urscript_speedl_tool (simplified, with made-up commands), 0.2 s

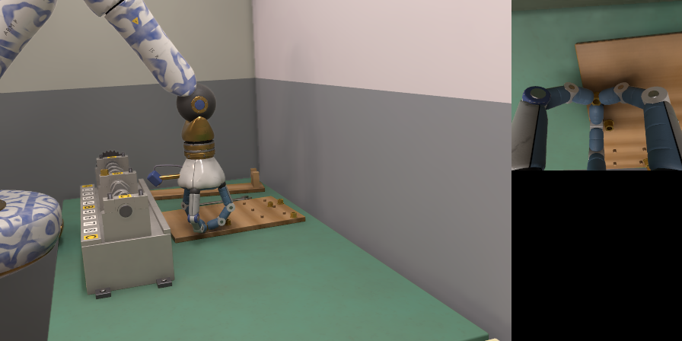R -116 340 995, 0 100 0, 25 0 97, 8, tips 0 -13 132, 10 6 132, -10 6 132. Base. Camera 353, -1 22 98, 100 4 0

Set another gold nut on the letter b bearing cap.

speedl(in_tool([0.012, -0.008, -0.085, 0.00, 0.00, -0.17]), a=5)
rq_move(255)
set_thumb([0.000, 0.000, 0.000])
set_index([0.000, 0.000, 0.000])
set_middle([0.000, 0.000, 0.000])
set_base([0.000, 0.000, 0.00])
